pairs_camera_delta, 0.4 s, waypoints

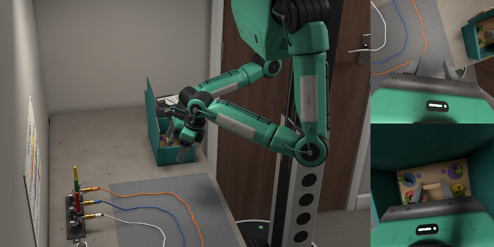R -69 74 2128, -43 83 37, -20 -48 85, 43. L -7 104 1818, -27 79 55, 31 -47 83, 60. Base. Camera 1966, 1 -87 -49

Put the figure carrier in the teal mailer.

R: position x=+0 y=+2 z=+1 rotation rx=-0.5 ry=+0.0 rz=-0.1 grip=+19 | L: position x=-3 y=+0 z=+9 rotation rx=+1.3 ry=-4.0 rz=+2.5 | base forward=+0 left=+0 turn_left=+0.0
